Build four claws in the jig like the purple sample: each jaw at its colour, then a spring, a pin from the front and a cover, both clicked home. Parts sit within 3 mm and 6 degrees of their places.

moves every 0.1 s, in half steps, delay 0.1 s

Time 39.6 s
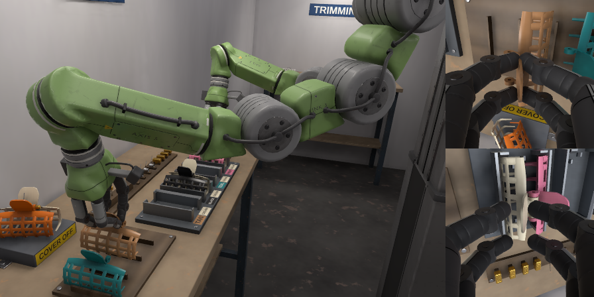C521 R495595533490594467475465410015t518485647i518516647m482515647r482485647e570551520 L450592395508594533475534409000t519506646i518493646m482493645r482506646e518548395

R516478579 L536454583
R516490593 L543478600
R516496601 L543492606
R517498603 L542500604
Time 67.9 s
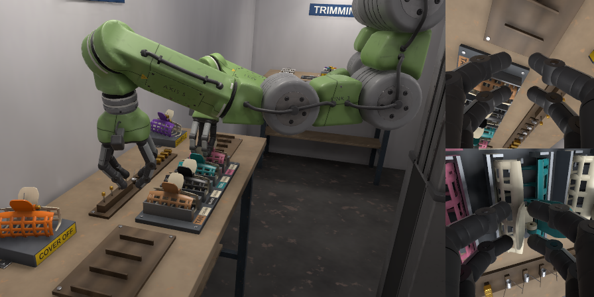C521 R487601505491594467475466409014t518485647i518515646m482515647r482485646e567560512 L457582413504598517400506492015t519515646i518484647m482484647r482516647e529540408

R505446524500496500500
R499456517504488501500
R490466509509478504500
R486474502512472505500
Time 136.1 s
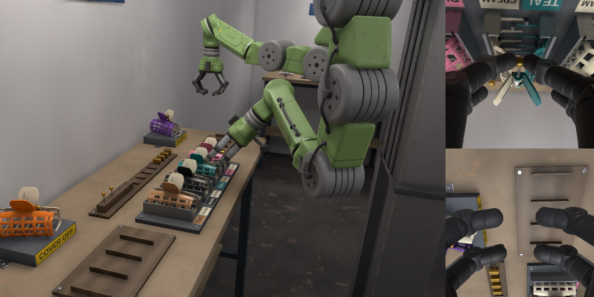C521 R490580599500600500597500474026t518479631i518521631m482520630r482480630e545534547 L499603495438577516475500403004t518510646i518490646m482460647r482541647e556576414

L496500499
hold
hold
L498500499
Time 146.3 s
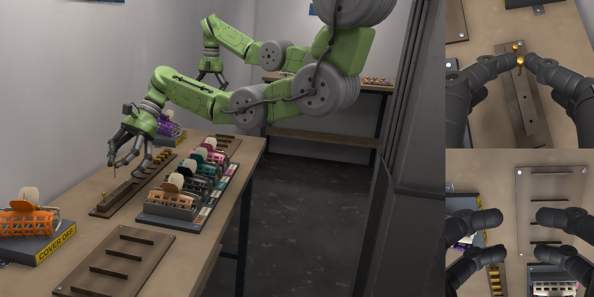C521 R490580599500600500597500474026t518479631i518521631m482520630r482480630e545534547 L437596464461576447413490549004t519510647i518490646m482460647r482541647e520552447

L553436506539464514500
L559462503541460514500
L566484501543460513500
L572494499543460513500
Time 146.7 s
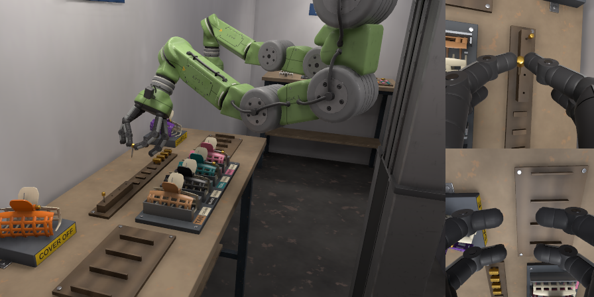C521 R490580599500600500597500474026t518479631i518521631m482520630r482480630e545534547 L449584466464585462407469518004t519510647i518490646m482460647r482541647e526552442

L576498498543460513500
L579500500543460513500
L581502499543460513500
L579502500543460513500
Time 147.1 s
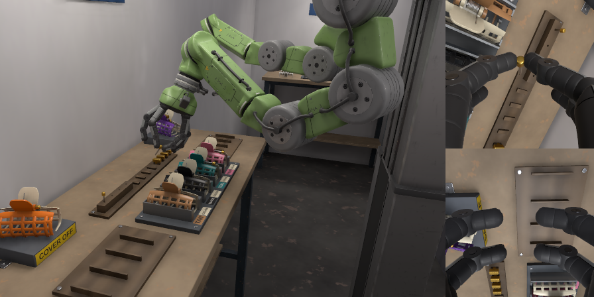C521 R490580599500600500597500474026t518479631i518521631m482520630r482480630e545534547 L465584467463591480411459480004t519510647i518490646m482460647r482541647e538558433

L579502500543460513500
L579502500543460513500
L581502499543460513500
L581504499543460513500
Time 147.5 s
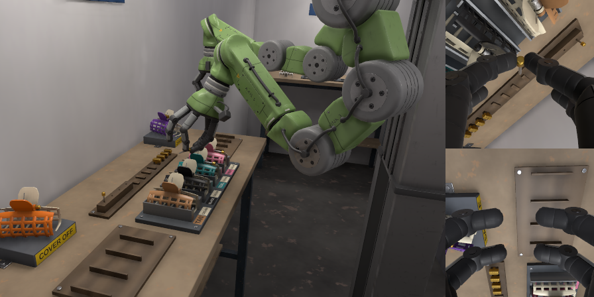C521 R490580599500600500597500474026t518479631i518521631m482520630r482480630e545534547 L481583468456590498426463444004t519510647i518490646m482460647r482541647e551566421

L574508499543460513500
L568512498543462513500
L556526500540466512500
L541540499536468511500
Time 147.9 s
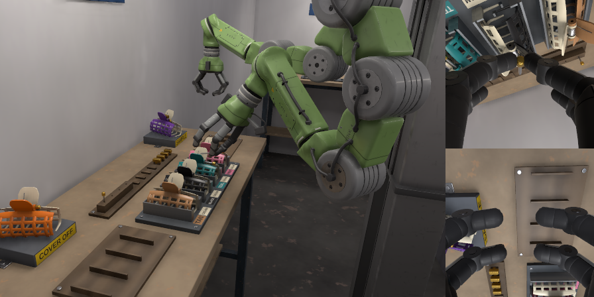C521 R490580599500600500597500474026t518479631i518521631m482520630r482480630e545534547 L496585468446583511450478416004t519510647i518490646m482460647r482541647e562572405

L523554500530472511500
L510562499525478508500
L502560499522482506500
L496548499520484505500
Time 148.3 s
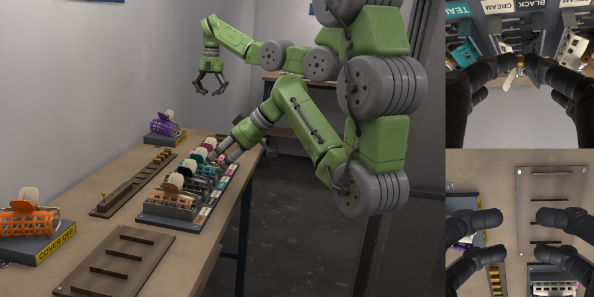C521 R490580599500600500597500474026t518479631i518521631m482520630r482480630e544534547 L500597469437576517468494406004t519510647i518490646m482460647r482541647e565572391

L488528501511490503500
L486512502
L490504501
hold
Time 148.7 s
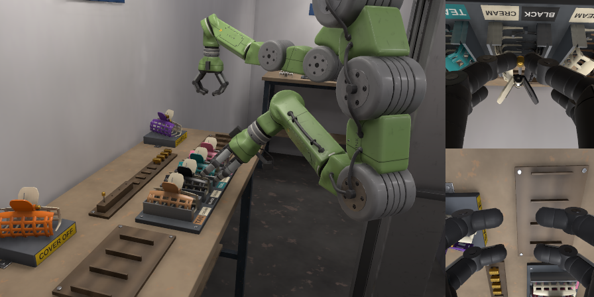C521 R490580599500600500597500474026t518479631i518521631m482520630r482480630e545534547 L497603470435574518473500404004t519510647i518490646m482460647r482541647e566572388

hold
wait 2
L494498500
L486498504499500498500
L485498504501500496500
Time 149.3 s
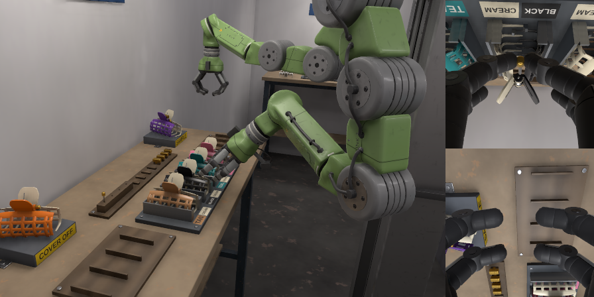C521 R490580599500600500597500474026t518479631i518521631m482520630r482480630e545534547 L496603470435574518473500404004t519510647i518490646m482460647r482541647e567572389

L485500504499500496500
L490498503499500498500
L498498501
hold
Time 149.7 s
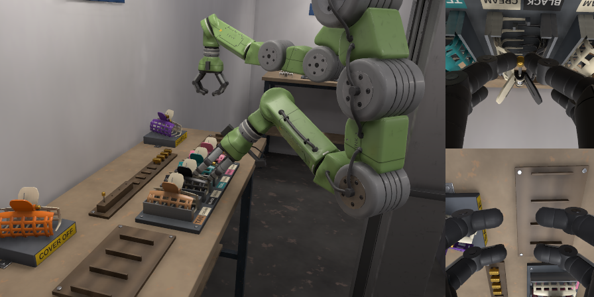C521 R490580599500600500597500474026t518479631i518521631m482520630r482480630e545534547 L493602471437575518473500404004t519510647i518490646m482460647r482541647e567573393

hold
hold
hold
L503500497
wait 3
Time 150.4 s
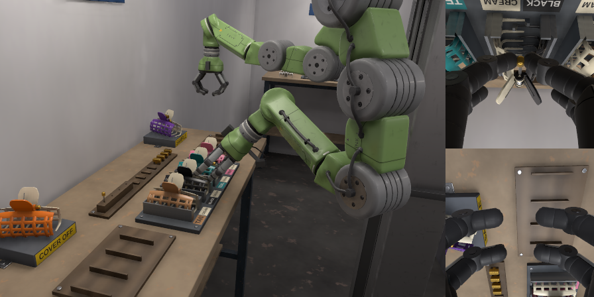C521 R490580599500600500597500474026t518479631i518521631m482520630r482480630e545534547 L493603471437575518473500404004t519510647i518490646m482460647r482541647e567573393

L498498501499500498500
L496498501
L494498502499500498500
L494500500
L492500500
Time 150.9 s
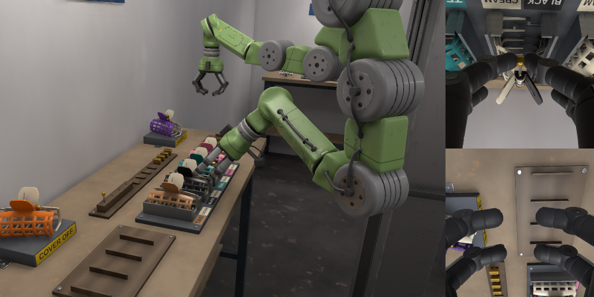C521 R490580599500600500597500474026t518479631i518521631m482520630r482480630e545534547 L492603471438576518473500404004t519510647i518490646m482460647r482541647e567574394

L494500500
hold
hold
hold
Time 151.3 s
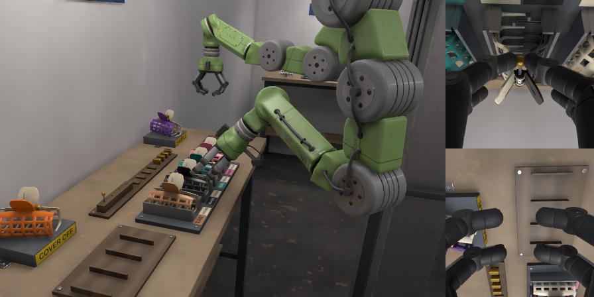C521 R490580599500600500597500474026t518479631i518521631m482520630r482480630e545534547 L491603472438576517473500404004t519510647i518490646m482460647r482541647e567574396

L498498501
L494498502
L492498500
L492500500
L494500500
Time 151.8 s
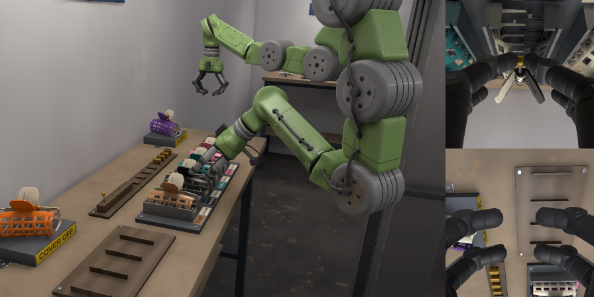C521 R490580599500600500597500474026t518479631i518521631m482520630r482480630e545534547 L490603472438576518473500404004t519510647i518490646m482460647r482541647e567574397

L496500499501500502500
L498498499
L498498499
hold
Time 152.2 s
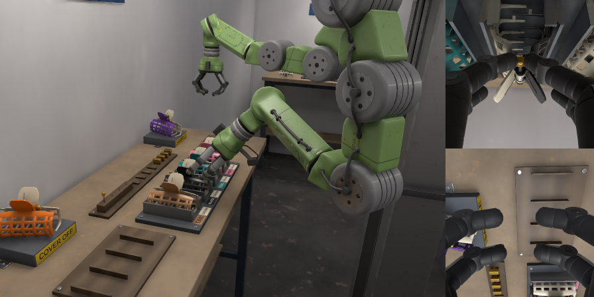C521 R490580599500600500597500474026t518479631i518521631m482520630r482480630e545534547 L488603472437576518473500404004t519510647i518490646m482460647r482541647e567575398

L498500501
L496500501
Lt499499500i500500501
Lt499498500
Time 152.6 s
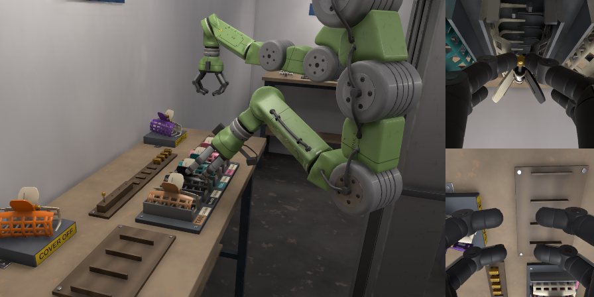C521 R490580599500600500597500474026t518479631i518521631m482520630r482480630e545534547 L488603473437576518473500404004t519510647i518490646m482460647r482541647e566575398

hold
Lt499496499i500502500
L499500498i500504499
Lt500507500i500496500
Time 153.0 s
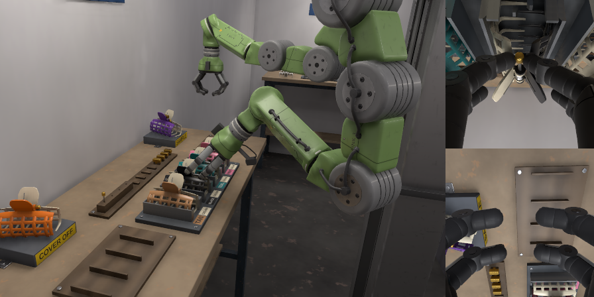C521 R490580599500600500597500474026t518479631i518521631m482520630r482480630e544534547 L487603473437576518473500404006t518510647i518488648m482460647r482541647e566575399

Lt500515499i500492500
Lt501520498i500488499
Lt501507500i500494500
Lt501497501i500500499
